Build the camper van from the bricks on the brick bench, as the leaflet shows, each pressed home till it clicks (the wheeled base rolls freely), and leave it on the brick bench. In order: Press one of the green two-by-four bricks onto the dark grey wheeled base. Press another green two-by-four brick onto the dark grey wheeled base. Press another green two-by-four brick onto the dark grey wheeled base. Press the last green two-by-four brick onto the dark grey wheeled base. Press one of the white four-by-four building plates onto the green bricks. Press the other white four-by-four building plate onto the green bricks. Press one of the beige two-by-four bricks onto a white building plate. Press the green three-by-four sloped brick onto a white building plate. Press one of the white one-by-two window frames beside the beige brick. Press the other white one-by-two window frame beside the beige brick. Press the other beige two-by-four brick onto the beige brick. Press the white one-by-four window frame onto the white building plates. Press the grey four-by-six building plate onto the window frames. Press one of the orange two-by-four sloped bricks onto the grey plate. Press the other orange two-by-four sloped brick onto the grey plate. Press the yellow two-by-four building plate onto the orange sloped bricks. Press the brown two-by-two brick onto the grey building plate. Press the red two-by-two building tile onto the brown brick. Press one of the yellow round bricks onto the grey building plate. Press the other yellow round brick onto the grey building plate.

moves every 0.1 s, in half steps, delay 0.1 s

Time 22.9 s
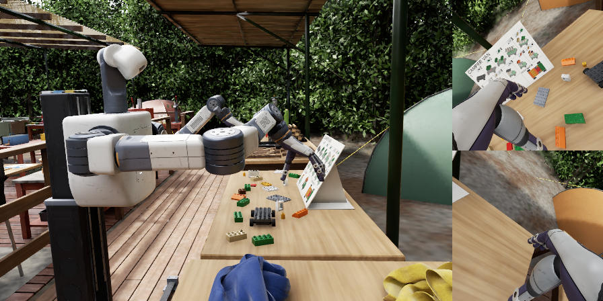C508 R561565519500600500599500489096t515488623i521606624m504606625r487607622l472604602e500530448 L516554627500600500401500511096t515512623i521394624m504394625r487393622l472396602e433558652

hold
R500496500 L500496500
R500486500e500486500 L500486500e500486500
R500472500e500472500 L500472500e500472500
R500458500e500458500 L500456500e500458500
R498446500e500450500 L500446500e502450502
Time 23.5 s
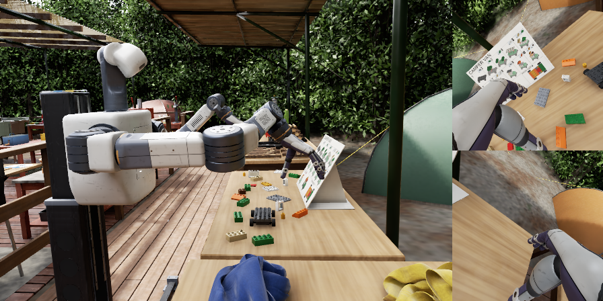C508 R561562519500600500599500489096t515488623i521606624m504606625r487607622l472604602e500528448 L516551627500600500401500511096t515512623i521394624m504394625r487393622l472396602e433555652

R500442500e500446502 L500442500e504446502
R500446500e500450502 L500448500e502448502
R500458500e500456500 L500456500e500456500
R500458500e500456500 L500458500e500456500
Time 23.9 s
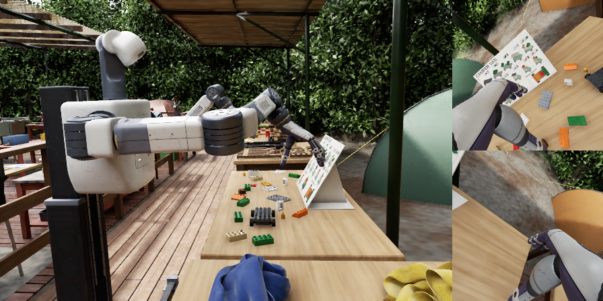C508 R561552519500600500599500489096t515488623i521606624m504606625r487607622l472604602e500518448 L516541627500600500401500511096t515512623i521394624m504394625r487393622l472396602e434545653

R500460500e500458500 L500460500e500460500
R500460500e500460500 L500460500e500460500
R500462500e500462500 L500462500e500460498
R500456500e500456500 L500456500e500456498
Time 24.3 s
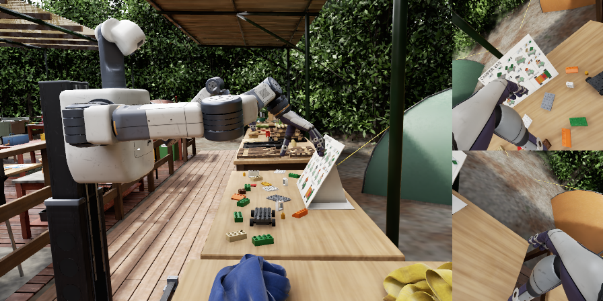C508 R561544519500600500599500489096t515488623i521606624m504606625r487607622l472604602e500510448 L516533627500600500401500511096t515512623i521394624m504394625r487393622l472396602e433537653

R500452500e500452500 L500452500e500452500
R500452500e500452500 L500450500e500452500
R500452500e500452500 L500452500e500452500
R500456500e500454500 L500456500e498454498
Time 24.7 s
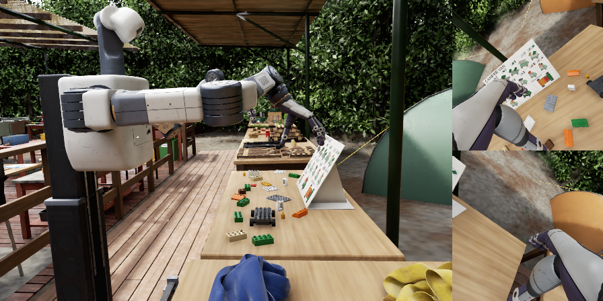C508 R561535519500600500599500489096t515488623i521606624m504606625r487607622l472604602e500501448 L516524627500600500401500511096t515512623i521394624m504394625r487393622l472396602e433528653

R500466500e500460498 L500466500e494462498
R500482500 L500482500e496478498
hold
hold
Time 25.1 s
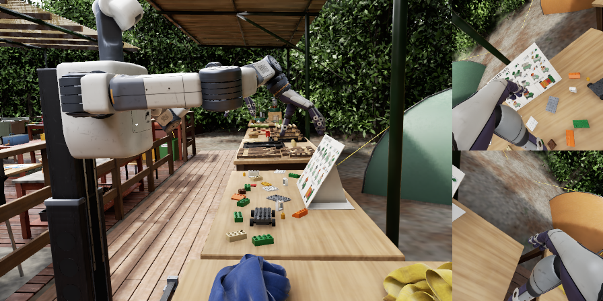C508 R561528519500600500599500489096t515488623i521606624m504606625r487607622l472604602e500493448 L516517627500600500401500511096t515512623i521394624m504394625r487393622l472396602e433521652

hold
hold
hold
B500500499
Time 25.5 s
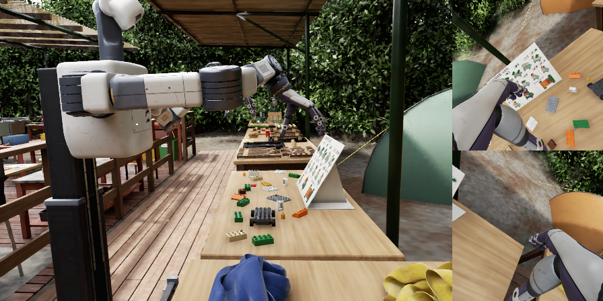C508 R561528519500600500599500489096t515488623i521606624m504606625r487607622l472604602e500493448 L516517627500600500401500511096t515512623i521394624m504394625r487393622l472396602e433521652

B500500490
B500500474
B500500456
B500500443
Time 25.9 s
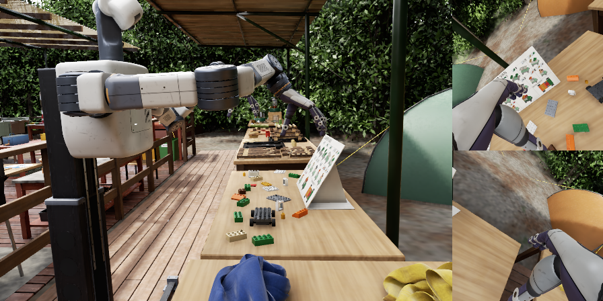C508 R560528513500600500599500484096t515488623i521606624m504606625r487607622l472604602e498493445 L521517622500600500401500516096t515512623i521394624m504394625r487393622l472396602e437521651

B500500433
B500500429
B500500428
B500500434
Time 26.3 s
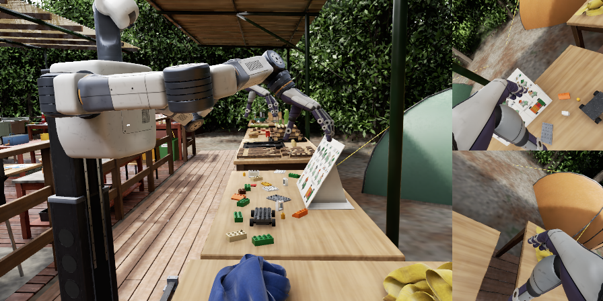C508 R557528483500600500594500466096t515488623i521606624m504606625r487607622l472604602e483493429 L539517598500600500406500534096t515512623i521394624m504394625r487393622l472396602e460521643

B500500446
B500500461
B500500478
hold
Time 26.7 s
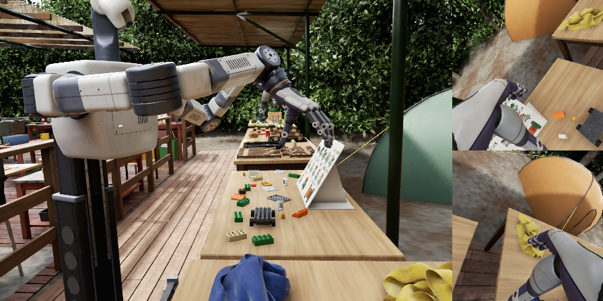C508 R550528461500600500588500453096t515488623i521606624m504606625r487607622l472604602e468493418 L549517577500600501412500547096t515512623i521394624m504394625r487393622l472396602e480521633

hold
hold
hold
hold
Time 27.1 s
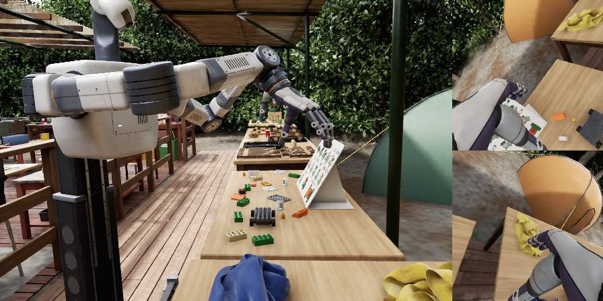C508 R550528461500600500588500452096t515488623i521606624m504606625r487607622l472604602e467493417 L549517577500600500412500548096t515512623i521394624m504394625r487393622l472396602e481521632

B500501500
B496509500
B490522500
B484537500
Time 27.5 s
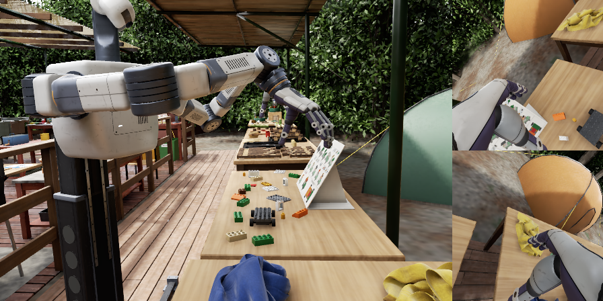C508 R550528462500600500588500452096t515488623i521606624m504606625r487607622l472604602e467493418 L549517578500600501412500548096t515512623i521394624m504394625r487393622l472396602e481521633

B480547500
B479550500
B481547500
B486535501
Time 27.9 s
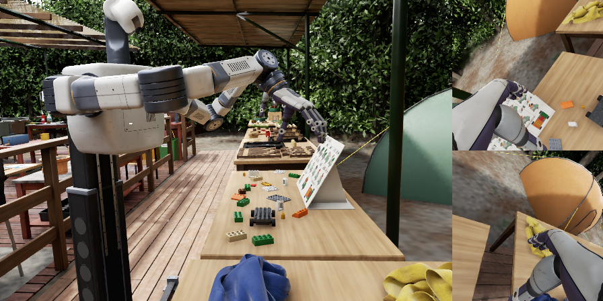C508 R552528484500600500588500452096t515488623i521606624m504606625r487607622l472604602e468493437 L551517601500600500412500548096t515512623i521394624m504394625r487393622l472396602e483521652

B492519500
hold
hold
hold
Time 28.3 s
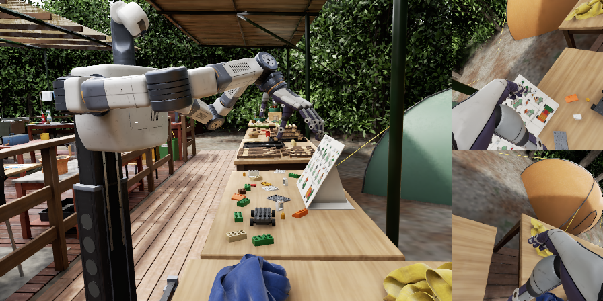C508 R553528492500600500588500452096t515488623i521606624m504606625r487607622l472604602e470493448 L552517608500600500412500548096t515512623i521394624m504394625r487393622l472396602e484521662

hold
hold
hold
hold
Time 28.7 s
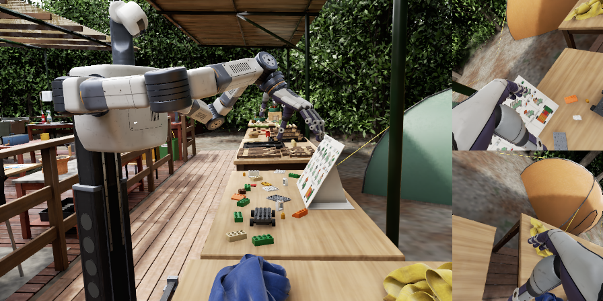C508 R553528491500600500588500452096t515488623i521606624m504606625r487607622l472604602e470493447 L552517607500600500412500548096t515512623i521394624m504394625r487393622l472396602e484521661

hold
hold
Lr500503501
Li501500500m501500500r500525500l501510505
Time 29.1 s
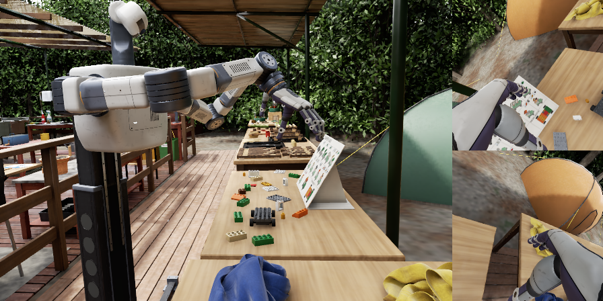C508 R553528490500600500588500452096t515488623i521606624m504606625r487607622l472604602e470493447 L552517607500600500412500548096t515512623i521394624m504394625r487393622l472396602e484521662

Li502500500m502500500r501555484l504540505
Lr502560458l507562484
Li502500500r502539446l506553457
Ll503526456
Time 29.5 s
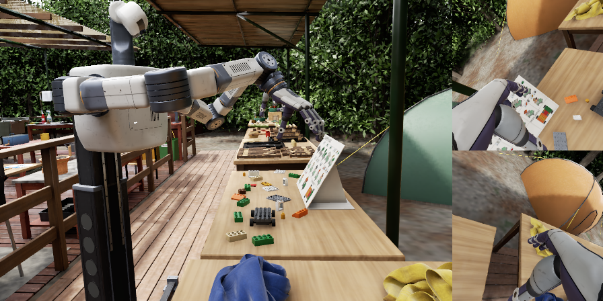C508 R553528491500600500588500452096t515488623i521606624m504606625r487607622l472604602e470493447 L552517607500600500412500548096t515512623i523395624m506394625r489455595l477449600e484521662

Ll500503472
Lr501500495l500500492
L498504504500498500500i500503501l501499496
L494518516500486500500t500489503i500509503m500506501r500500498l501500497
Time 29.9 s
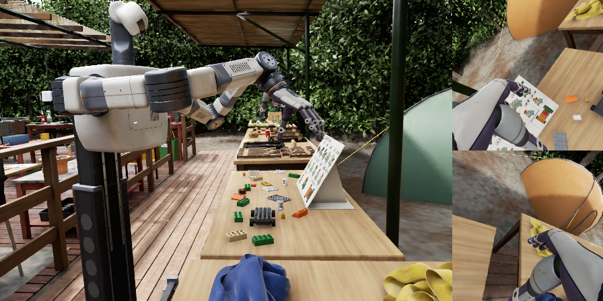C508 R553528491500600500588500452096t515488623i521606624m504606625r487607622l472604602e470493447 L552517607500600500412500548096t515512623i524395624m506394625r490460566l478462562e484521662

L486536534500472500500t500496501i500503501m500504500r499500500l500499498
L479564558500452500500t500485504i499508502m500508501r500500499l500500498
L471584578500436500500t500503499i500497499m500500499r500500501l501500500
L465600590500424500500t500504499i500496499l501500500
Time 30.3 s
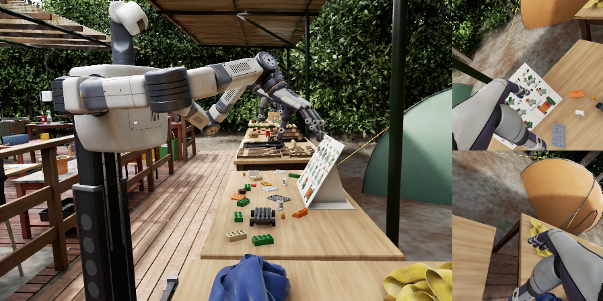C508 R553528491500600500588500452096t515488623i521606624m504606625r487607622l472604602e470493447 L549526615500600500404500527085t515502626i523404627m506400626r490460565l478461559e479529661

L463604595502420500500
L461606597502418502500e398564477
L461606599502416502500
L463608599500416500500
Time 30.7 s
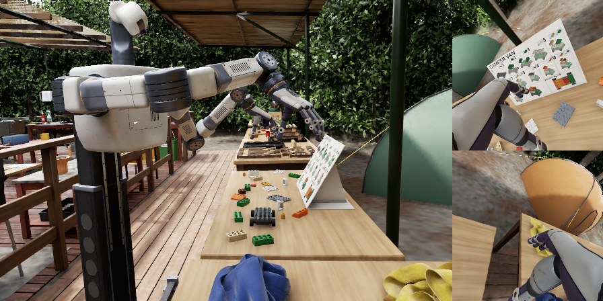C508 R553528491500600500588500452096t515488623i521606624m504606625r487607622l472604602e470493447 L542545633500600500403500475095t515509624i524398626m506398625r490460566l479461560e460545656

L463608599502418500500
L463608599502418500500
L463608599502418502500e453534463
L463608597500418500500e469534460
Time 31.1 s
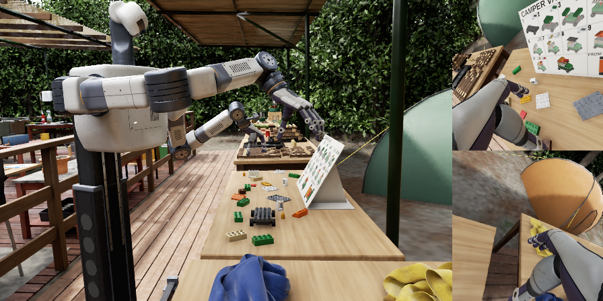C508 R553528491500600500588500452096t515488623i521606624m504606625r487607622l472604602e470493447 L535566652500600500431500428096t515509624i524398626m506398625r490460566l479461560e445554649

L465606596502418500500e485532460
L467602592502422500500e501532460
L471592582502430502500e514526466
L477572564500446500500e516520476
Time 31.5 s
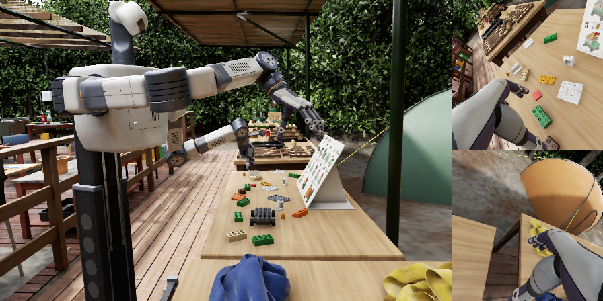C508 R553528491500600500588500452096t515488623i521606624m504606625r487607622l472604602e470493447 L528585670500600500477500403096t515509624i524398626m506398625r490460566l479461560e441561641

L485550544502462500500
L494524522502480500500
hold
L500500500
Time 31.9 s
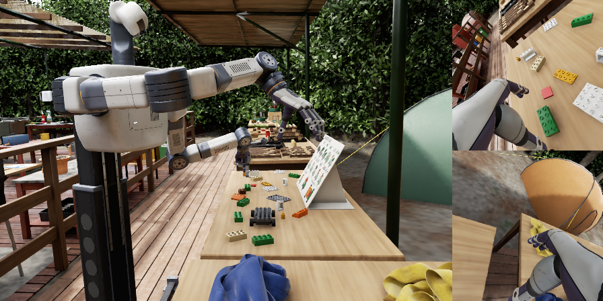C508 R553528491500600500588500452096t515488623i521606624m504606625r487607622l472604602e470493447 L525594678500600500499500400096t515509624i524398626m506398625r490460566l479461560e444564637

L500500500
Lt500499500i500499499m500502500
L502508500500502500500t500494500i500510500m500506500
L502518498500504500500
L502534496500506500500t500495500m500506500
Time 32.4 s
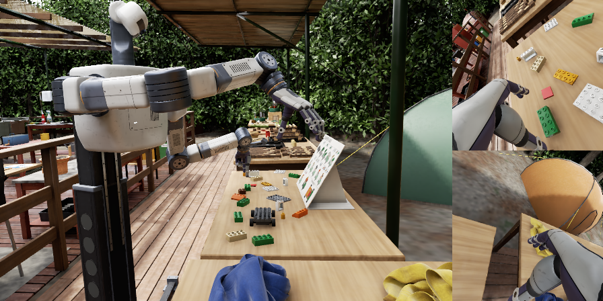C508 R553528491500600500588500452096t515488623i521606624m504606625r487607622l472604602e470493447 L525594678500600500499500400091t515507624i524400626m506400625r490460566l479461560e444564637

L504548496500506500500t500495500m500505500
L504558496t500492501m500505500
L502558498500502500500t500480501i500507501m500510500r500500497l500500498
L500552498t500499500i500499500m500501501r500501500l499500500
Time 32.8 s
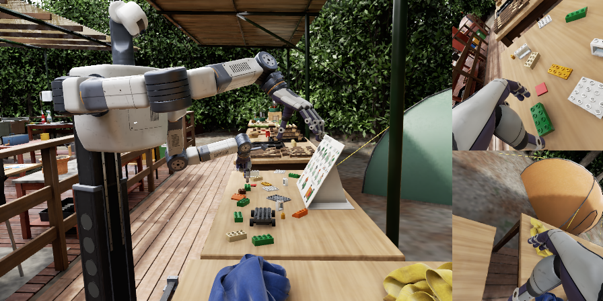C508 R553528491500600500588500452096t515488623i521606624m504606625r487607622l472604602e470493447 L525602677500600500496500400077t515499624i524408626m506407625r490460566l479461560e443565635

L500538500r500500501l500500501
L500522500i500496499l500500501e496500500
hold
hold
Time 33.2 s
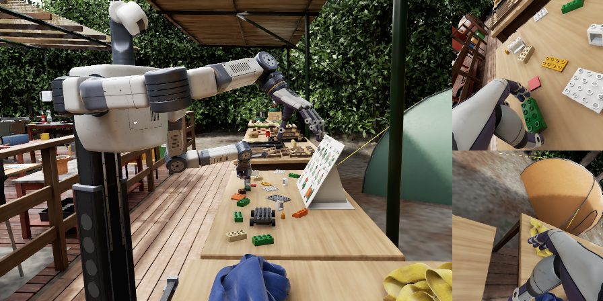C508 R553528491500600500588500452096t515488623i521606624m504606625r487607622l472604602e470493447 L526611677500600500495500400074t515497625i524408626m506409626r490460566l479461560e442566633

Lt500501500
hold
Lt500495500i500506500m500505499
Lt500496500
Lt500496500i500506500
Lt500496500i500505500m500505500
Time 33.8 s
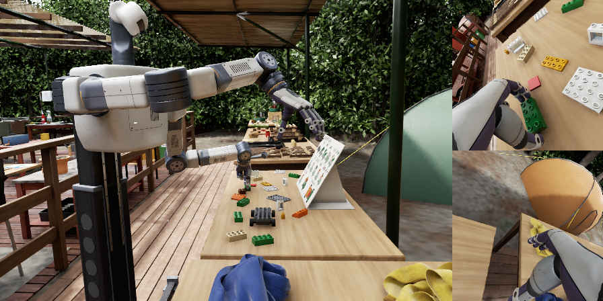C508 R553528491500600500588500452096t515488623i521606624m504606625r487607622l472604602e470493447 L525611677500600500495500400068t515495625i524412625m506412625r490460566l478461560e442566633

Lt500496500i500505500m500505500
Lt500496500i500505500m500505500
Lt500501500i500501500m501501500
Lt500492500i500503500m500503500r500500499
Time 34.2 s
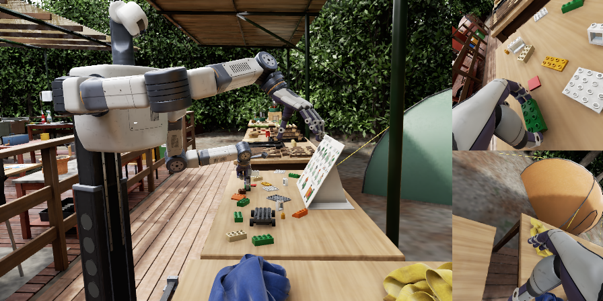C508 R553528491500600500588500452096t515488623i521606624m504606625r487607622l472604602e470493447 L525611677500600500495500400061t515493624i524417625m506417625r490460566l478461560e442566633

Lt501484499i499506500m500506499r500500497l501500497
Lt501478498i499510500m500509499
Li499510499m500509498r500500497
L500496500t501479498i499512499m500512498r500500497l501500497
L500492500r500500497
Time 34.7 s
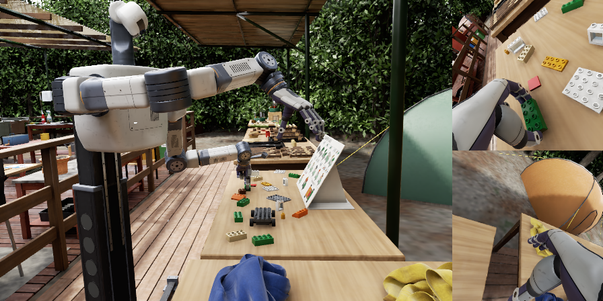C508 R553528491500600500588500452096t515488623i521606624m504606625r487607622l472604602e470493447 L525611677500600500495500400058t515491624i523417626m506417625r490460563l479461557e442566633

L500484500m500511498r500500497
L500476500r500500497l500500498
L500464500
L502454500r500499497l500499498
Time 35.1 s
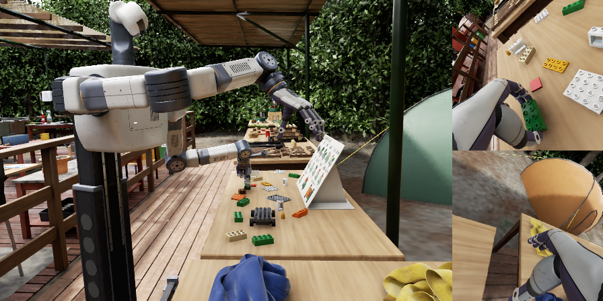C508 R553528491500600500588500452096t515488623i521606624m504606625r487607622l472604602e470493447 L525608677500600500495500400058t515491625i523418625m506418625r490460560l479461554e442566634

L500450500
L500454500
L500464500i500511499r499499499l500499499
L500474500
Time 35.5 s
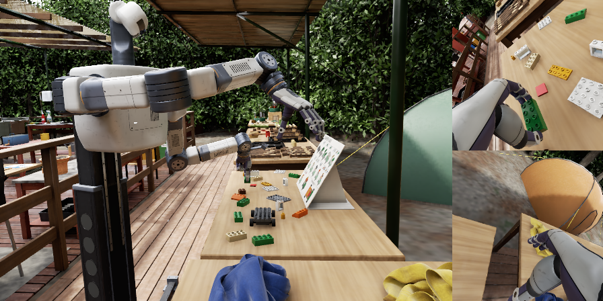C508 R553528491500600500588500452096t515488623i521606624m504606625r487607622l472604602e470493447 L525599677500600500495500400058t515491625i523418625m506418625r490459557l479460552e443565636

hold
L500496500r500499499l500499499
hold
hold
L502500486500514500500e484494506
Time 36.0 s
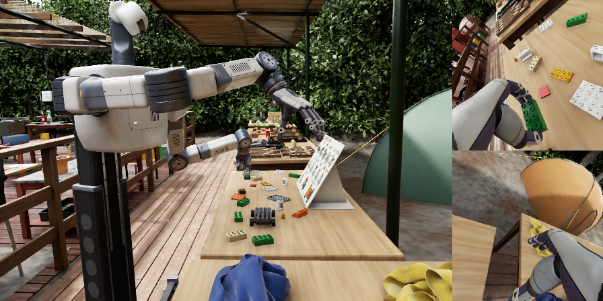C508 R553528491500600500588500452096t515488623i521606624m504606625r487607622l472604602e470493447 L525596677500600500495500400058t515491625i524418625m507418625r490458556l478458551e443564636

L504500468500528500500e470492506
L503500444500548500500e452488507
L505500424500564500500e444484509
L507500408500576500500e436476515
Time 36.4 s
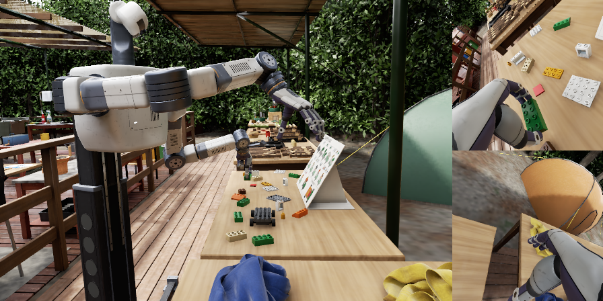C508 R553528491500600500588500452096t515488623i521606624m504606625r487607622l472604602e470493447 L526596672500600500479500402058t515491625i524418625m507418625r490458556l478458551e439563637

L507500404498580498500e440470521
L509498402498584498500e448462527
L509500402498584500500e460458535
L509498400500584500500e475452542
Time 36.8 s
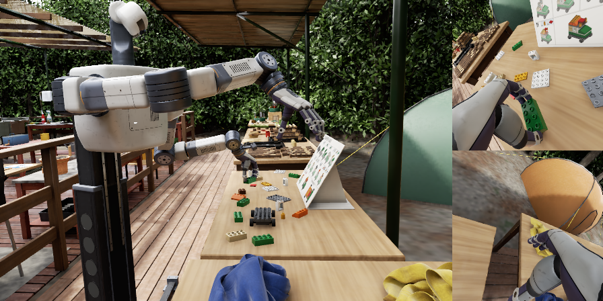C508 R553528491500600500588500452096t515488623i521606624m504606625r487607622l472604602e470493447 L528596654500600500433500426058t515491625i524418625m507418625r490458556l478458551e428558641

L509500402498584500500
L509500400498586500500
L509500402498586500500
L509500400498586498500
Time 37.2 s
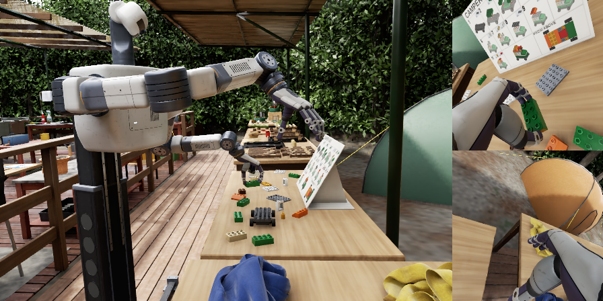C508 R553528491500600500588500452096t515488623i521606624m504606625r487607622l472604602e470493447 L529596635500600500404500472058t515491625i524418625m507418625r490458556l478458551e425548650

L509500402498584498500t502478497m499510498r500499500
L511500400498584500500
L511500402500584500500e591450545
L511498402500584500500e605452537
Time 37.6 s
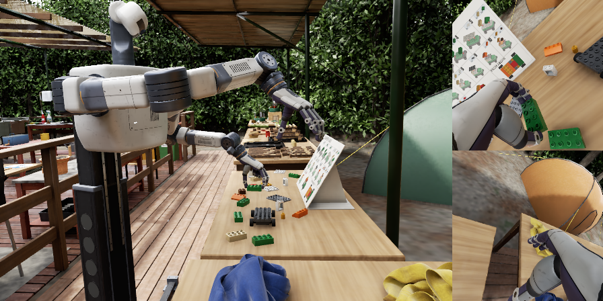C508 R553528491500600500588500452096t515488623i521606624m504606625r487607622l472604602e470493447 L531596615500600500404500528058t516491624i524418625m506418625r490457556l478458551e435537661

L511498400498586500500e622448528
L511498400498586500500e646432522
L511500402498584500500
L511500414500574500500
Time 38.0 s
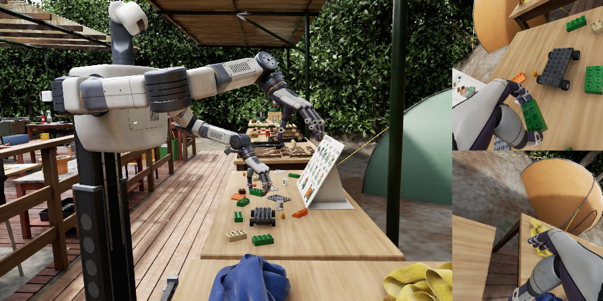C508 R553528491500600500588500452096t515488623i521606624m504606625r487607622l472604602e470493447 L532596596500600500434500575058t516491624i524418625m506418625r490457556l478458551e457527667

L511498426500564500500
L509498436500556500500e578512467
L509498434500558498500e541574453
L507498428498562500500e531602440
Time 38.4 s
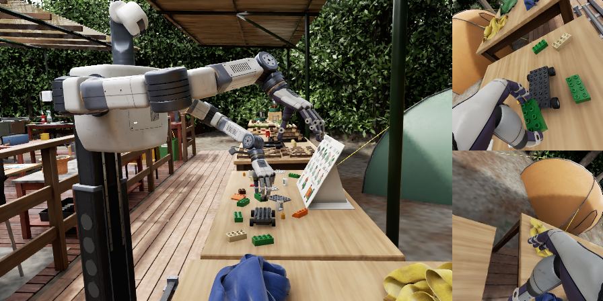C508 R553528491500600500588500452096t515488623i521606624m504606625r487607622l472604602e470493447 L534596581500600501473499596058t516491624i524418625m506418625r490457556l478458551e481519664

L507498434498554500500
L505498450500542500500
L504500472500524500500
L502498488
